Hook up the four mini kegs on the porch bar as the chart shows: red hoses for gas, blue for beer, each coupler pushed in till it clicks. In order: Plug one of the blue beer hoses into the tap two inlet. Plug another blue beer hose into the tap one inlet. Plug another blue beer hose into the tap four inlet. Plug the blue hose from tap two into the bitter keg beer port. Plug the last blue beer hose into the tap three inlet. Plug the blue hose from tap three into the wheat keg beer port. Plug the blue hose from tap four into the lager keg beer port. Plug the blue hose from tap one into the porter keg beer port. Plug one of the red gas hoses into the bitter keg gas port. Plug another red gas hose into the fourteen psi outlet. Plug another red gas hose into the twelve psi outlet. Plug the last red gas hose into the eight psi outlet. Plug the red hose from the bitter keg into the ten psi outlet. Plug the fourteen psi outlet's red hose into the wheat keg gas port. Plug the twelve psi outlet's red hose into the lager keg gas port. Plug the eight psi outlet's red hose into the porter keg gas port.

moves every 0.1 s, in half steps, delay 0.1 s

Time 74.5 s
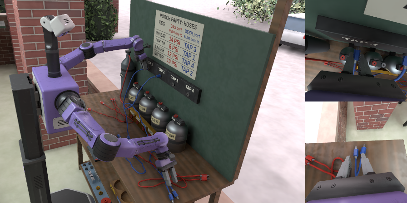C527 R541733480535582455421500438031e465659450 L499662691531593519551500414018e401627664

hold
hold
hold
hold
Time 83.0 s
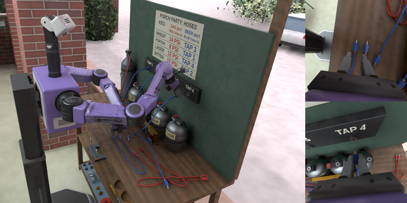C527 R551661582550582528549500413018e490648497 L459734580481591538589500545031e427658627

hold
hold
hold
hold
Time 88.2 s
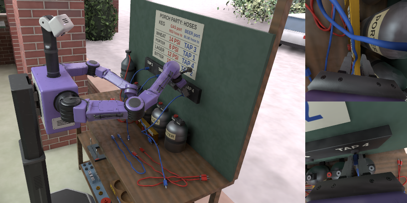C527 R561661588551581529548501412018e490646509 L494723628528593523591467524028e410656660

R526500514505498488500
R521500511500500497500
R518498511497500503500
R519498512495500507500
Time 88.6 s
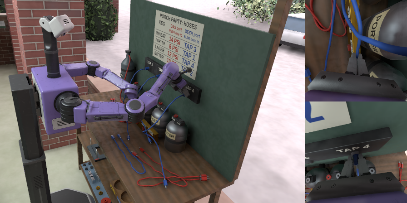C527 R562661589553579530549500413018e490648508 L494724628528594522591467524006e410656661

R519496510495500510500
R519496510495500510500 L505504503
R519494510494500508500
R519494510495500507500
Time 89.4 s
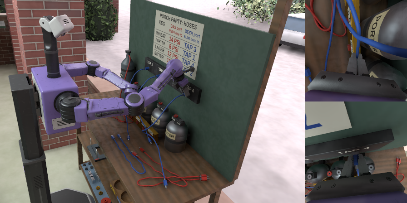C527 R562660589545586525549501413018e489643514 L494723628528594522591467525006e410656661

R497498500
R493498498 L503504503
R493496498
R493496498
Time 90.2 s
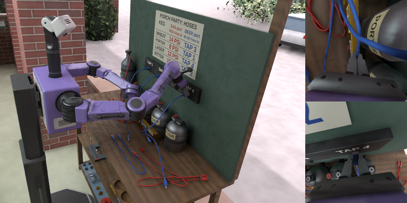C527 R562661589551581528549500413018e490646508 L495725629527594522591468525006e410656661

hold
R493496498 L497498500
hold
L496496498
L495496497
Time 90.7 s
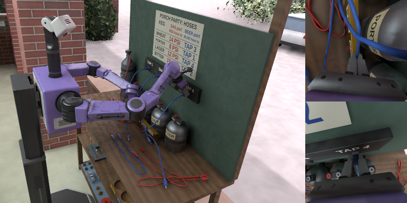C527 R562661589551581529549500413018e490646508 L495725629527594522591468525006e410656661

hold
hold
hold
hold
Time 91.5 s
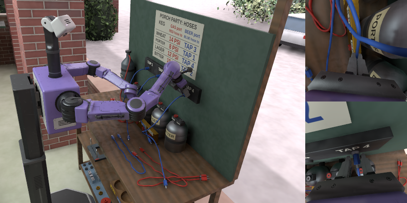C527 R562661588550582528549500413031e490646508 L493724627529593521593467519006e408656662

L448516450499552501500
L450520450499550501500
L461516462499536501500
hold
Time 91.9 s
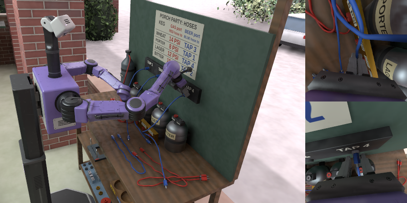C527 R561660588550582528549500413031e490646508 L485725621533593513594467497006e404656667

L489504491500508500500
hold
hold
hold
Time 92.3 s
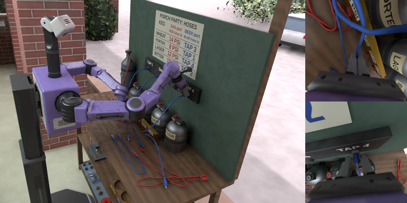C527 R561660588550582528549500413031e490646508 L482727618534594509593467485006e402657668

hold
hold
R500500500
L503500500
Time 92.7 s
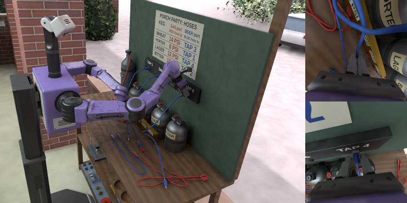C527 R561660588550582528549500413031e490646508 L482727617534594509593467485006e402657668

hold
R501500501
hold
hold
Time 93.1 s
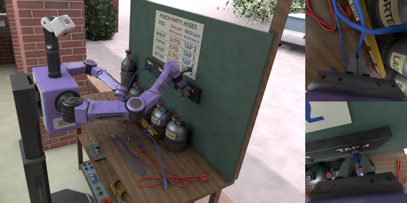C527 R561660588550582528549500413031e490646508 L482727617534594509593467485006e402657667

hold
hold
L500500500500500500525
hold
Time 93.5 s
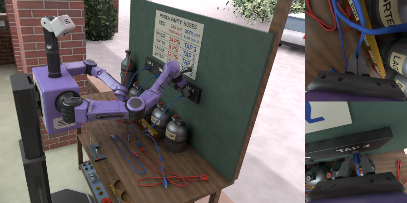C527 R562660589550582528549500413031e490646508 L482727617534594509593467485006e402657667

hold
hold
R497496497 L499494501
R482474489 L492460500
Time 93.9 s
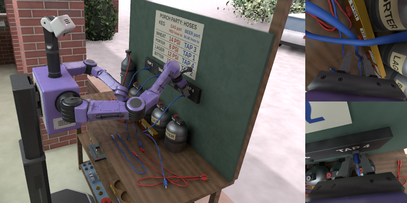C527 R562660589550582528549500413031e490646508 L482727617534594509593467485031e402657667

R466446480 L480422499
R446424470 L468386494
R433414464 L457376490
R423412459 L464404489
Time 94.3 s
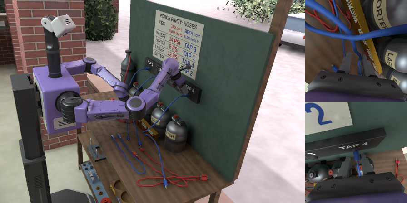C527 R558654586550582528549500413031e490643505 L480718617534594509593467485031e401652669

R422418457 L476444494
R441442467
R466468480 L497494500
hold
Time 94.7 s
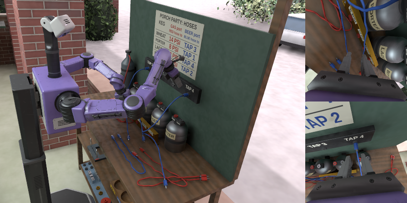C527 R546642580551581528549500413031e489638497 L475706616534593509593467485031e398646671

hold
hold
hold
hold
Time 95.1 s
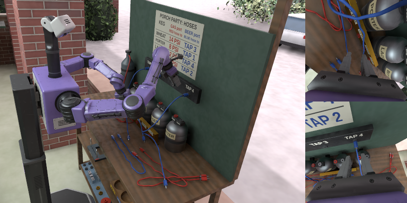C527 R545640579550582528549500413031e489637496 L475706616534594509593467485031e398646671

hold
hold
hold
hold
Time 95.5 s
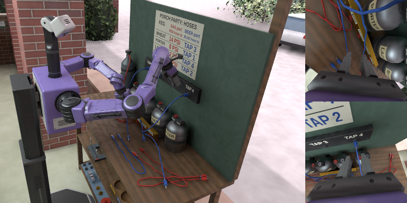C527 R545640579550582528549500413031e488637496 L475706616534594509593467485031e398646671

hold
hold
hold
hold
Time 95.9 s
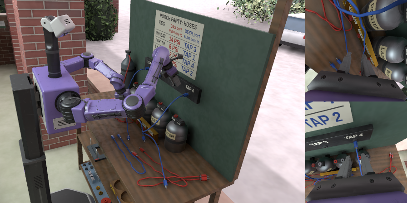C527 R545640579550582528549500413031e488637496 L475706616534594509593467485031e398646671

hold
hold
R481532503497486500500 L468518497512482511500
R464566508493472501500e504542475 L435536494523462523500
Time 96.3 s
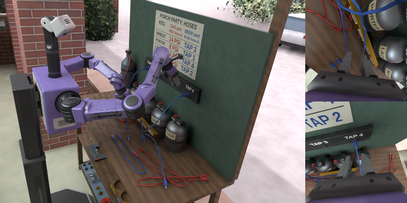C527 R545640579550582528549500413031e488637496 L475706616534594509593467485031e398646671

R444608512489458502500e502562460 L406550488534448532500
R433634512484450503500e500572457 L394554487539440535500
R424652514483446502500 L389554487540438536500
R420658515481444503500 L388554485540436536500
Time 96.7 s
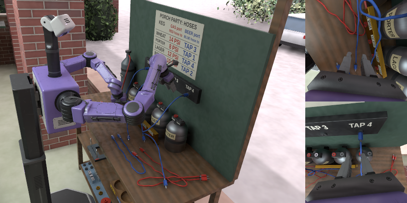C527 R538653581544584532563496423031e489644492 L464712615517595527598481503031e405642665

R418662517479444503500 L385552485539436538500
R420666515476444506500 L391548483538438536500
R423666513471442507500e495554497 L419534487530454527500
R426666510468442507500 L452520492
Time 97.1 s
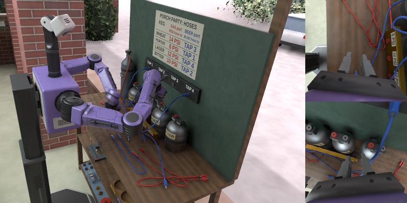C527 R526678583533588534583489446031e488654486 L447720612487587547594496534031e415643655

R427666509464442508500
R427666506464442508500
R429664504464442508500
R433660501466444507500e498544537
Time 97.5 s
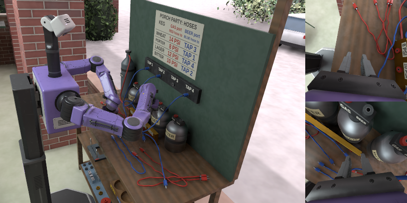C527 R516701584522594528595486472031e487661488 L441723611475582552590499544031e418645651

R443648502473450506500
R456628505478460506500
R471588504487474504500
hold
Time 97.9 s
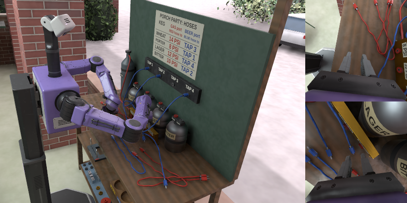C527 R505728585511598514599488506031e487668494 L441723611475582552590500544031e418645651

R493520501
hold
hold
hold
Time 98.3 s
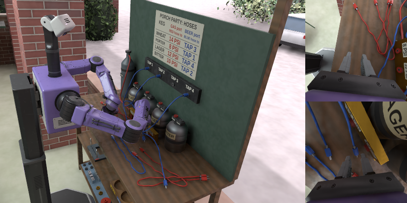C527 R503734585510599512599489513031e487670496 L441723611475582552590500544031e418645651

hold
hold
R502528509506496500500
R505556517513492502500
R503574521513492502500
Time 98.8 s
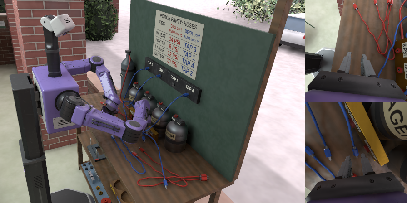C527 R504736586510599514598489513031e487670496 L441723611475582552590500544031e418645651

R503568521
R501546516
hold
hold
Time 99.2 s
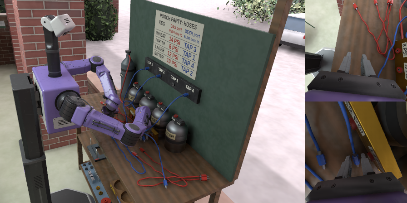C527 R504746589508598518598489516031e485676498 L441723611475582552590500544031e418645651

R500502500501500499469
R500502500
hold
hold
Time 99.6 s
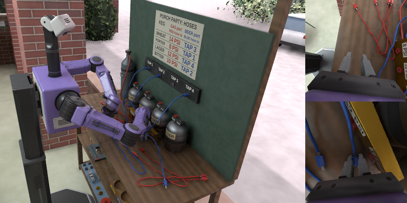C527 R504746589509598519598488516018e485676498 L441723611475582552590500544031e418645651

hold
hold
hold
hold
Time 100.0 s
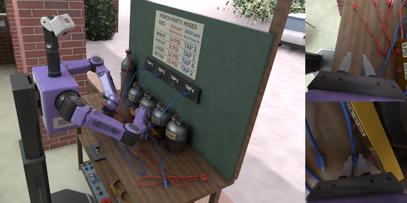C527 R504746589509598519598488516018e485676498 L441723611475582552590500544031e418645651

R497460500503502500500e502492487
R495416497510506499500
R486370491519512497500
R478346482530520495500
R479338468543528491500
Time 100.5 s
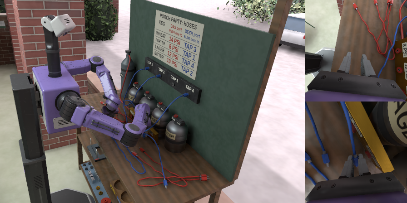C527 R503737589510597523598487512018e485673494 L441723611475582552590500544031e418645651

R488338454554534489500e465466368 L500500494497500500500
R513342437560536486500e447466354 L516512470486500494500
R538348426563536487500 L533524441474500486500
R564354419565534485500 L553540410459500478500
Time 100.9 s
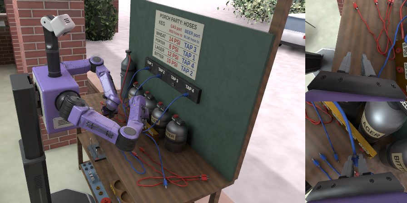C527 R502712583521587544598481492018e482667475 L441723610475583550590500544031e418646651

R581360417563530484500 L564548389453500475500
R599368422565530482500 L568540381
R615378427566530484500 L566528382485500492500
R636398443569534484500 L558522394505500503500
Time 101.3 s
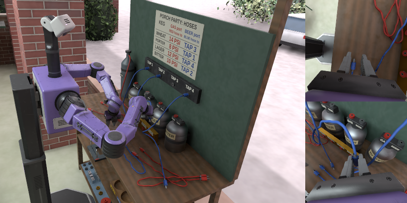C527 R513690571537566565593480468018e470658454 L450730596485594532590499544031e419656649

R655418458570534486500 L547524412516500509500
R667448485567534488500 L530520441516500509500
R668474511561532491500
R650498535547526493500
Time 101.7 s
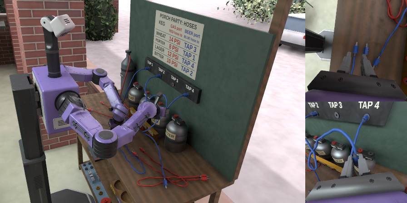C527 R535676563553537576584489447018e464655449 L458733581482591536590500544031e426659630

R623514548534520493500
R581516540
R545512524511508498500
R519506510506504500500
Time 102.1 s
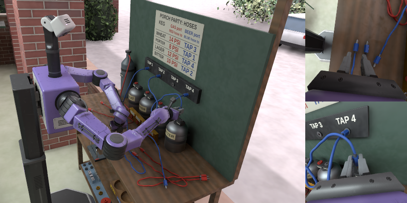C527 R556677569563519575577498436018e472665459 L459734580481591538590500544031e427659627

hold
hold
hold
hold
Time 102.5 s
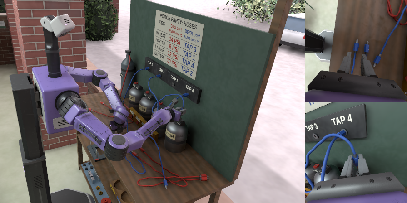C527 R558677570564517575576500435018e473667461 L459734579481591538590500544031e427659627

hold
hold
R501498501
hold
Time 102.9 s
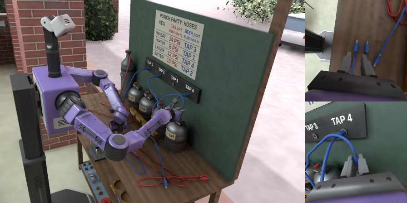C527 R558678571564517575576500435018e474667461 L459734579481591538590500544031e427659627

hold
hold
hold
hold
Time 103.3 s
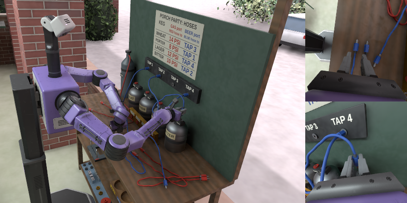C527 R558677571564517575576500435018e474667462 L459734580481591538590500544031e427659627

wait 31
R500504500499500501500
R500520500488500508500
R501538499478500514500
R500546497478500514500
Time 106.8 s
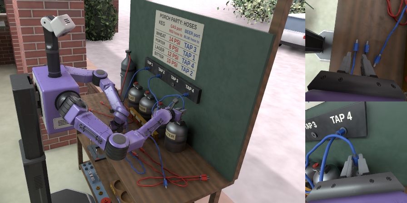C527 R558679571564521574576499435018e474667462 L459734579481591538590500544031e427659627

R499546499
R499542499
R499538499
R500528500
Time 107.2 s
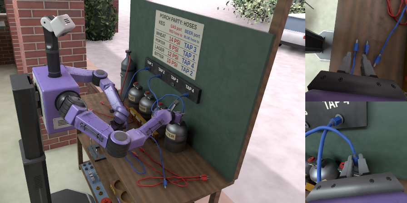C527 R558685571562530572576498435018e475664463 L459734580481591538590500544031e427659627

hold
hold
hold
hold
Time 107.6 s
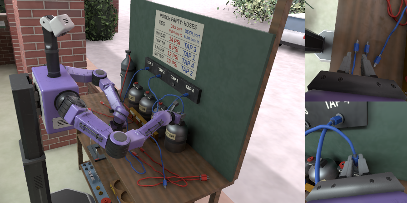C527 R558686571563528573576497435018e475665463 L458734579481591538590500544031e427659627

hold
R500510497
R499500496
R497498494 L503500500
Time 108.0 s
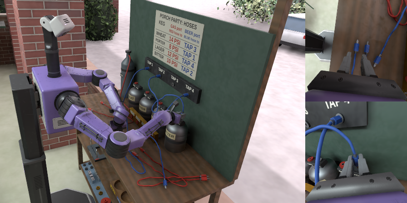C527 R558686571563528572576497435018e475665463 L458734580481591538590500544031e427659627

R496500496
R496510496
R496520496
R499524499
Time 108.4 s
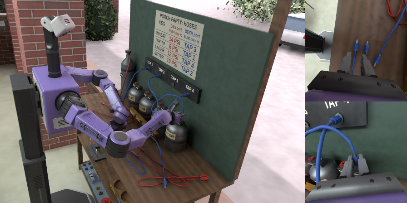C527 R558686570563529572576498435018e475664462 L459734579481591538590500544031e427659627

R499524499
hold
hold
hold
hold
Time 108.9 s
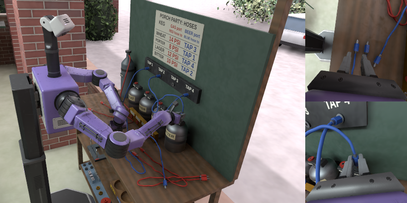C527 R558686570563527573576497435018e475665462 L458734580481591538590500544031e427659627

R503512503
R507500507
hold
R507502507
R505510506
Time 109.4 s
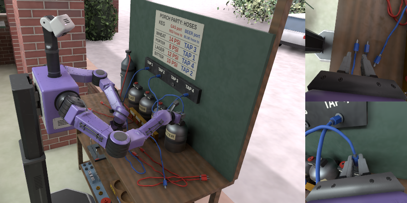C527 R558686570562530572576498435018e475664463 L458734579481591538590500544031e427659627

R501520501
hold
R500516497
hold
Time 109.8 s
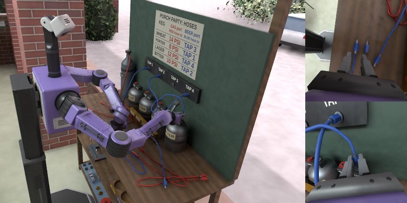C527 R559687571562529572576498435018e476665463 L459734580481591538590500544031e427659627

hold
hold
R496502498
R493492498
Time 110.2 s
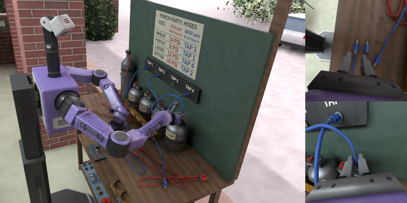C527 R559687571563528573576498435018e476665463 L458734580481591538590500544031e427659627

R493490498
R492492497
R492506497
R496518498
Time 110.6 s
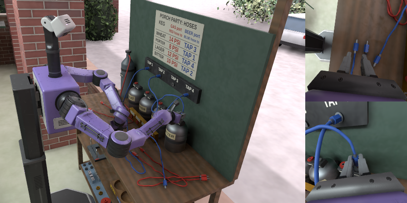C527 R558686571563530572576498435018e476664463 L459734579481591538590500544031e427659627

R499522501
hold
hold
hold
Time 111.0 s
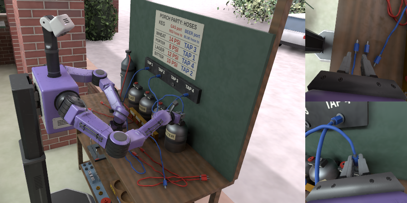C527 R558686571563528572576497435018e475665463 L458734579481591538590500544031e427659627

hold
R506510497
R509500495
R510498493
R509500495
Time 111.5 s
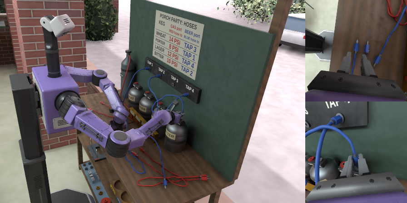C527 R558686571562529572576498435018e475664463 L458734580481591538590500544031e427659627

R504510496
R500520497
R500522497
hold
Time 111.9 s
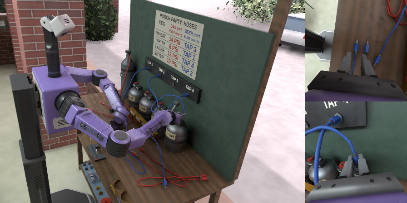C527 R559686570563529573576498435018e475664463 L458734580481591538590500544031e427659627

hold
hold
R496510496
R492500494
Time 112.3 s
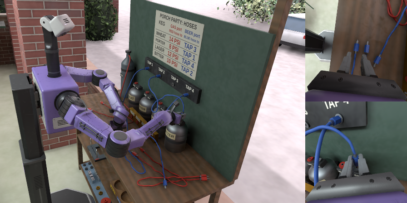C527 R559686570563528573576498435018e475664463 L458734580481591538590500544031e427659627

R489498494
R489500494
R492510494
R496520498
